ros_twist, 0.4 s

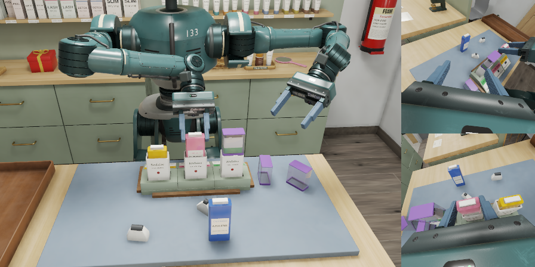R 424 54 182, 79 0 -61, 1 -100 0, 50. L 433 293 238, 53 -66 -53, -78 -62 0, 80. Base. Camera 1153 27 640, -85 5 -52, 6 100 0

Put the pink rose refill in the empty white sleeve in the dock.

right_twist: {linear: {x: 0.001, y: 0.000, z: -0.069}, angular: {x: 0.00, y: 0.00, z: 0.00}}
right_gripper: {position: 0.047}
left_twist: {linear: {x: 0.000, y: 0.000, z: 0.000}, angular: {x: 0.00, y: 0.00, z: 0.00}}
left_gripper: {position: 0.080}
cmd_vel: {linear: {x: 0.000, y: 0.000}, angular: {z: 0.000}}
